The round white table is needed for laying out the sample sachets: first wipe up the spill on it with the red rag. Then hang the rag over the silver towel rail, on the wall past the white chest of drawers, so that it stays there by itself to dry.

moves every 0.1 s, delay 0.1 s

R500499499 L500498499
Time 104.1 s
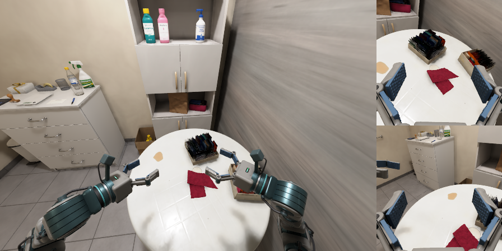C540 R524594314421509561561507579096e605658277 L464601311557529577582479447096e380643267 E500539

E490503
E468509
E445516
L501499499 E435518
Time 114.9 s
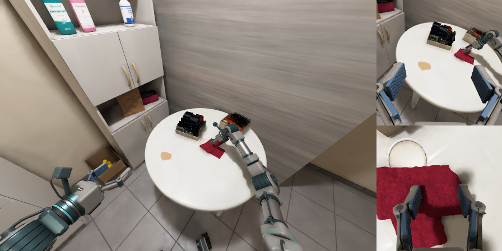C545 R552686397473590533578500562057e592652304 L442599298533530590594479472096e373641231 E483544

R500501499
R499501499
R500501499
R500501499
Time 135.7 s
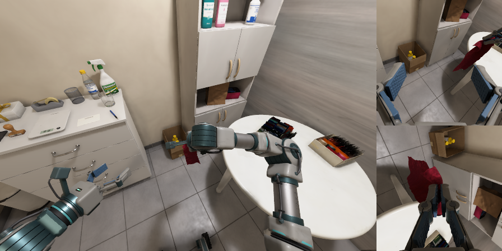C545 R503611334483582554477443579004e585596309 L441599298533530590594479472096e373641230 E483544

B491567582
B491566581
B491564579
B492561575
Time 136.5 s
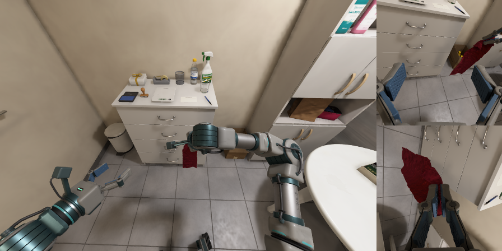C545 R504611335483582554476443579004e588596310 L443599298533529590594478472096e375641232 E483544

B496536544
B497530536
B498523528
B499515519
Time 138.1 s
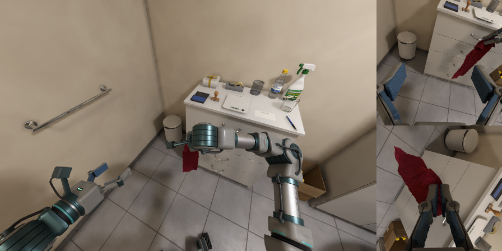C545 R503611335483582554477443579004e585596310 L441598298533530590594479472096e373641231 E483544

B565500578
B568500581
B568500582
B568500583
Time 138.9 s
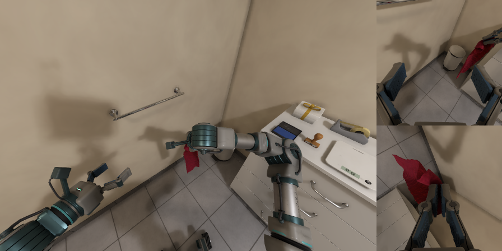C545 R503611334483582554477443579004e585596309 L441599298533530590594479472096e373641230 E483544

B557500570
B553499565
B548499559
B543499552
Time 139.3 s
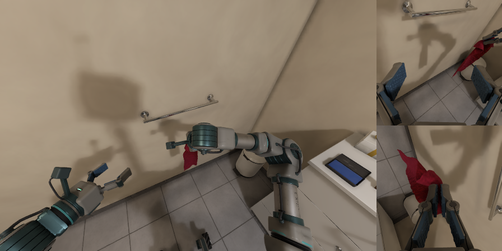C545 R503611334483582554477443579004e589596305 L442599298533530590594479472096e374641231 E483544

B536499544
B529498535
B522499526
B515499518
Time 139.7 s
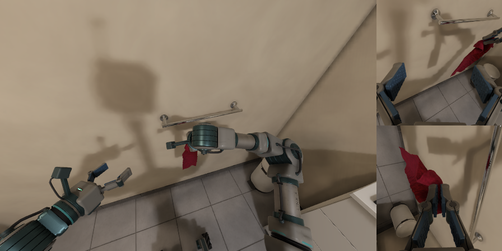C545 R504611334483582554477443579004e587596309 L442599298533530590594479472096e374641231 E483544

B507500509
hold
hold
hold
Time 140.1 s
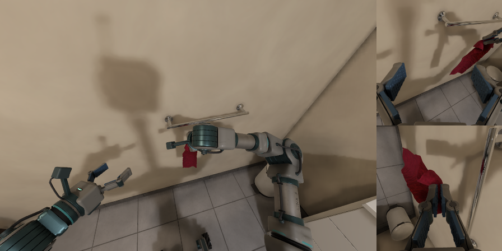C545 R504611334483582554477443579004e586596310 L442599298533529590594479472096e374641231 E483544

hold
hold
hold
hold
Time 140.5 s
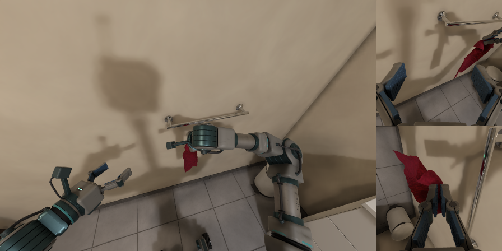C545 R504611335483582554477443579004e586596310 L442599298533530590594479472096e374641231 E483544

hold
hold
hold
hold
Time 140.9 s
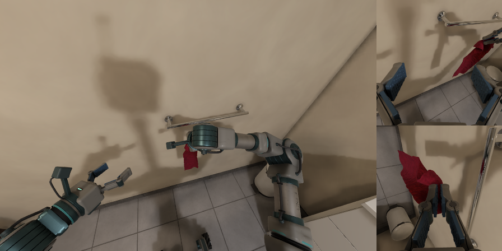C545 R504611335483582554477443579004e586596310 L442599298533530590594479472096e374641231 E483544

hold
hold
hold
hold
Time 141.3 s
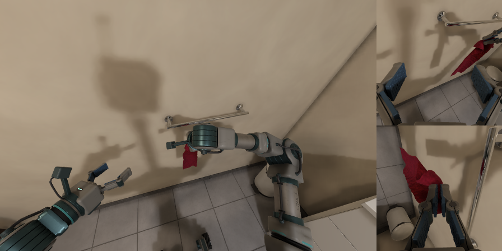C545 R504611335483582554477443579004e586596310 L442599298533530590594479472096e374641231 E483544

hold
hold
hold
hold
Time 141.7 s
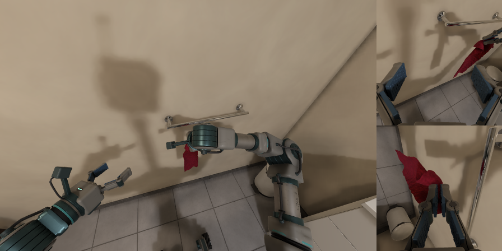C545 R504611335483582554477443579004e586596310 L442599298533530590594479472096e374641231 E483544

hold
hold
hold
hold
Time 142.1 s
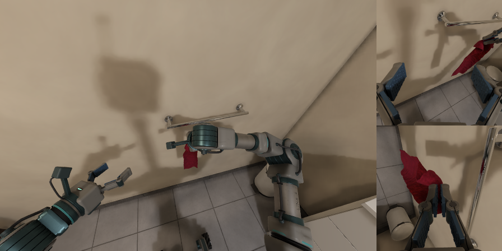C545 R504611335483582554477443579004e586596310 L442599298533530590594479472096e374641231 E483544

hold
hold
hold
hold
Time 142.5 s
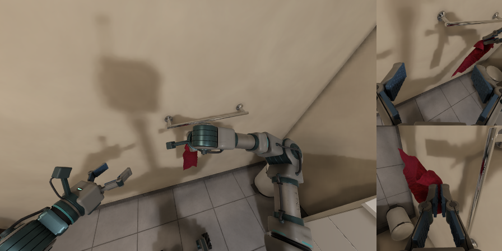C545 R504611335483582554477443579004e586596310 L442599298533530590594479472096e374641231 E483544

hold
hold
hold
hold
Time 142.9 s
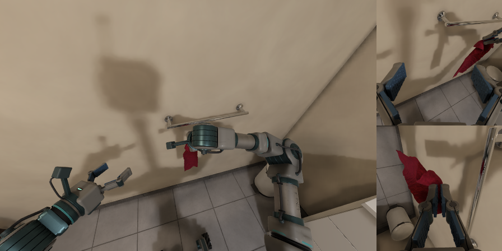C545 R504611335483582554477443579004e586596310 L442599298533530590594479472096e374641231 E483544

hold
hold
hold
hold
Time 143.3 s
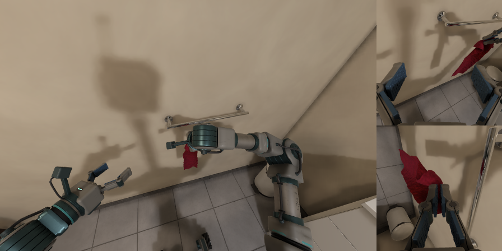C545 R504611335483582554477443579004e586596310 L442599298533530590594479472096e374641231 E483544

hold
hold
hold
hold
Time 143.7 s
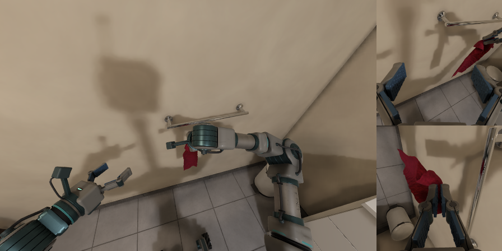C545 R504611335483582554477443579004e586596310 L442599298533530590594479472096e374641231 E483544

hold
hold
hold
hold
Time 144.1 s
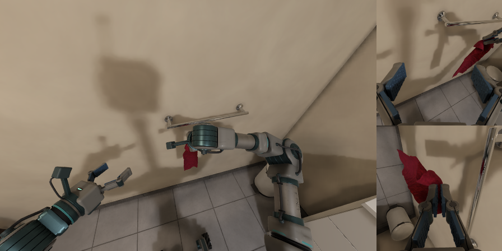C545 R504611335483582554477443579004e586596310 L442599298533530590594479472096e374641231 E483544

hold
hold
R504487502501500500500e503490496 L505499504499501500494
R507475505502500501500e506482492 L509499510499502501487
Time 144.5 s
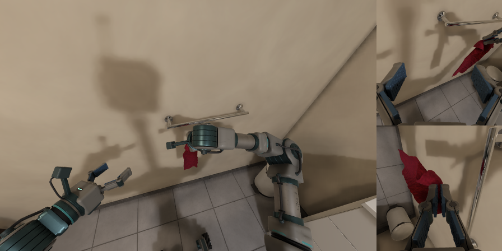C545 R504610335483582555477443578004e587595309 L442599299534530589594479472095e374641232 E483544

R510462508503500502500e505480491 L511498513499503501500
R512455511504500502500 L512498514498503501488
R513450512505500501500 L514497517498504501500
R513450512505500501500e500480491 L516498519498504501487
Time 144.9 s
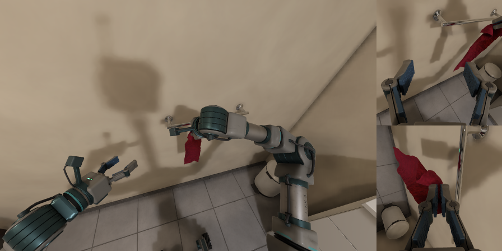C545 R508592340481579559478438576004e589586305 L447598306538533587592479468073e378640240 E483544

R512450512505500502500e499478490 L517499520498505501500
R512450511505500502500 L517499521498505501486
R512450511505500502500 L517498521498505501500
R512450512505501501500 L517498521498504501486
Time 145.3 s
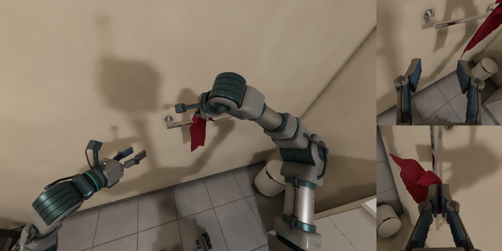C545 R513571345479575563480434572004e588578301 L454599316543537582590479462052e383639249 E483544

R512450513505501501500 L517498521498504501500
R510451514506500502500 L517498521498505501487
R506454520506500502500 L516498521497505500500
R501459528506500502500 L516499521497505500488
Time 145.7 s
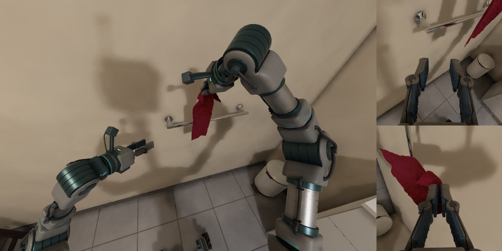C545 R517551352478570568481429568004e582569298 L461599325548541577588479457031e389636257 E483544

R494467535506500502500 L516498521498504501500
R490476538507500502500 L516498521498504501487
R491485534506500502500 L516498520498505501500
R492492528505500501500 L515499519498505501494
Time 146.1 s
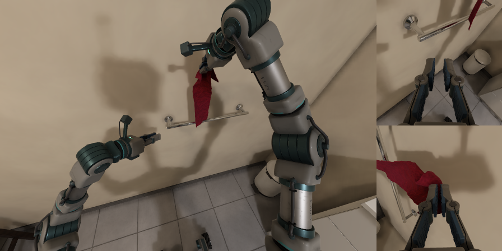C545 R514540367475565572483424563004e570564296 L468599335553545572585478451010e396633264 E483544

R492495526504500501500 L513498516499503500500
R492497525503500501500 L510498512499502500495
R493499523503500501500 L508498510499502500500
R494500519 L507498508499502500500
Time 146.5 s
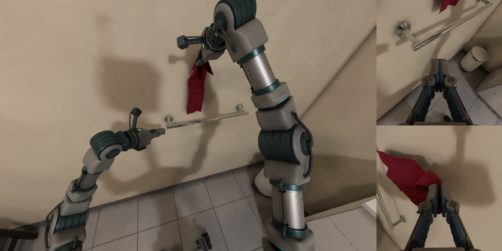C545 R512539379474562574484422560004e560563296 L473599341556547568582477448000e401631268 E483544

R496500511 L504498504
hold
hold
hold
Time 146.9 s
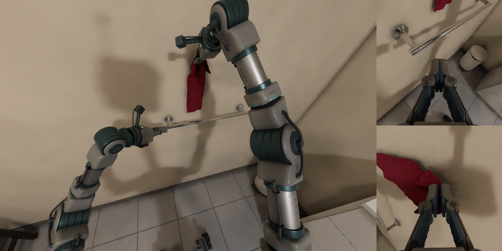C545 R510539382475562575484421560004e557563296 L474598343557547568582477447000e402630268 E483544

hold
hold
L500498498
L500497498
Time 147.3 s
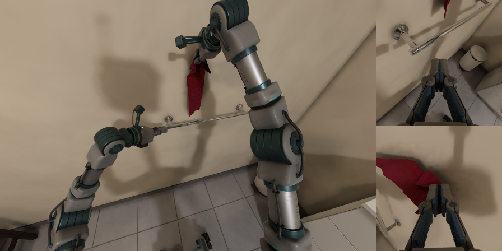C545 R510540382474562574484421560004e557563296 L474598343557547568582477448000e402630268 E483544

hold
hold
hold
hold
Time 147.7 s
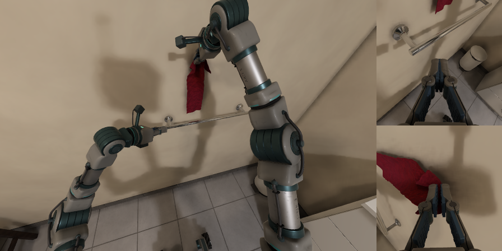C545 R510540382474562574484421560004e557563296 L474598343557547568582477448000e402630268 E483544

L500498498
hold
hold
hold
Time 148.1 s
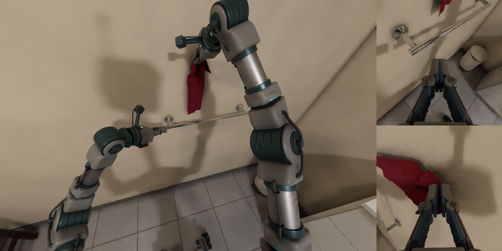C545 R510540382474562574484421560004e557563296 L474598342557547568582477448000e402630268 E483544

hold
hold
hold
hold
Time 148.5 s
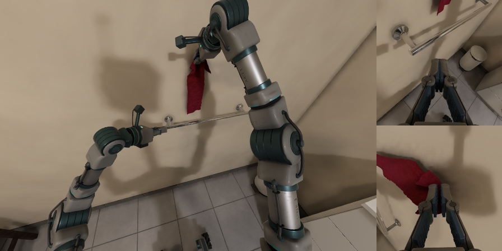C545 R510540382474562574484421560004e557563296 L474598342557547568582477448000e402630268 E483544

hold
hold
hold
hold
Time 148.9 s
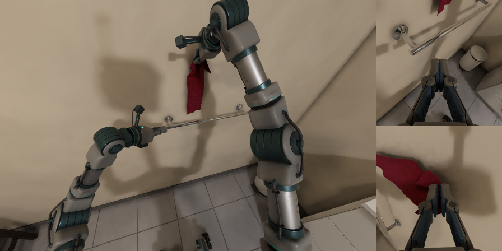C545 R510540382474562574484421560004e557563296 L474598342557547568582477448000e402630268 E483544

hold
hold
hold
R500512497
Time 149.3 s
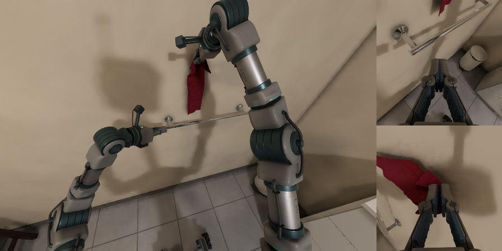C545 R510540382474562574484421560004e557563296 L474598342557547568582477448000e402630268 E483544

R500527497500500500500
R502539498499499500500
R501544497498499501500
R501546496497499501500
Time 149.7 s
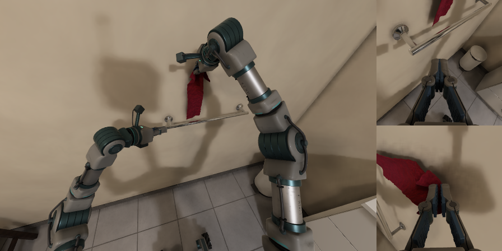C545 R510555381474562574484422560004e571573302 L474598342557547568582477448000e402630268 E483544

R500545496
R500545497497499500500
R500545497
R500545496498499500500
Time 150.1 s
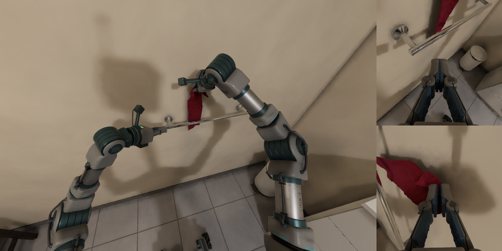C545 R511574380474564572484424562004e581584307 L474598342557547568582477448000e402630268 E483544

R500545495498498500500
R501543493497498500500
R502539488497497501500 L501499500
R505526474497495501500 L508500507
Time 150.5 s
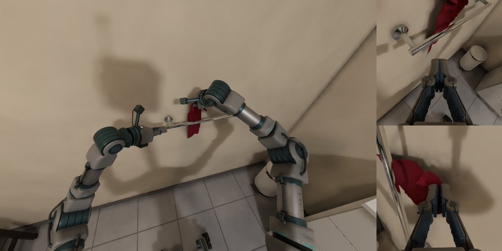C545 R511593378471566569482425564004e590595308 L474598343557547568582477448000e402630268 E483544

R509514462496493502500 L517501514e519500512
R511514458494490503500e530512489 L525501520
R510522462493488504500e531518489 L529502525
R507532472492486505500e527524490 L530502528501500501500
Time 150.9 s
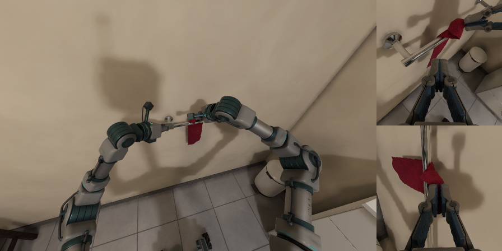C545 R515602362460569560477429566004e603601303 L483599351557547567582477447000e412628274 E483544

R504538482491485505500e523526491 L530502528
R499541496490484505500e513526496 L530503527
R496538508491484505500 L529503526
R494530514492486504500 L529507525
